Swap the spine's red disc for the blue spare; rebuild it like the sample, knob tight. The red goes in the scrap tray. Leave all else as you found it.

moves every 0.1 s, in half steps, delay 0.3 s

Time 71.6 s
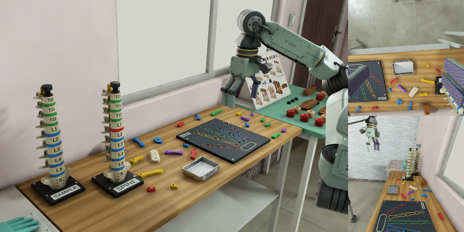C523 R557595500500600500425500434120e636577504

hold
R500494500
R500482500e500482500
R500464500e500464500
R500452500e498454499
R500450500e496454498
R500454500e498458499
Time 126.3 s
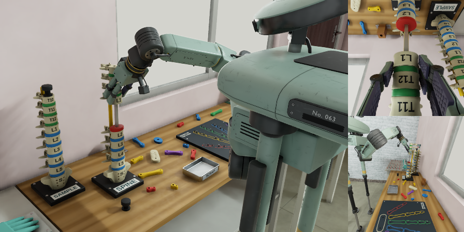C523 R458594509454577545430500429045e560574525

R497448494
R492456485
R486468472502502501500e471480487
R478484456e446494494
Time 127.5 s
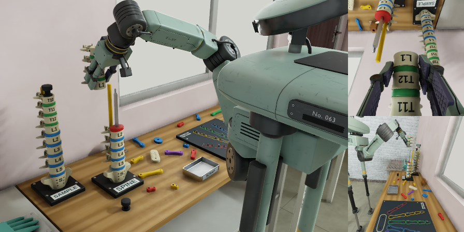C523 R447577489456577547427501431045e538562515

R483584468e448540508
R487596477499504502500e451552515
R491602484500504500500e463542510
R496602486500504500500e474534506
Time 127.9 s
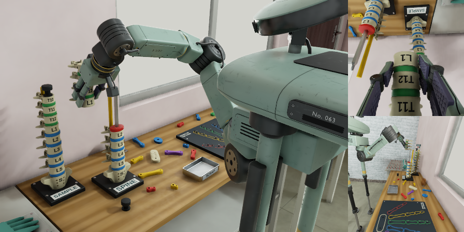C523 R442586479457576548426501433045e527563512

R497602489498506499500e476534507
R497606494498506499500e476536507
R497608496500504500500e476538507
R501604498499504502500e479542509
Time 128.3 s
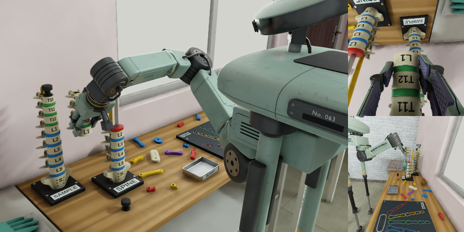C523 R439609474459576550423500436045e518572515

R503606499499504502500
R500606500498504499500
R500606500500504500500e473530495
R501602498500506500500
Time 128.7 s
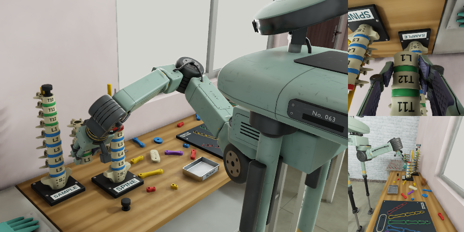C523 R439632473461576552421500439045e513580516

R501600498
R500584500498504499500
R500568500
R500544500500502500500
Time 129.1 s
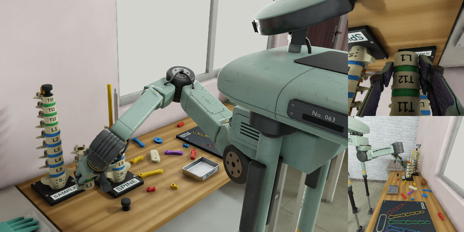C523 R439655473463576553418500442045e507588516

R503528499
R501512498
hold
hold
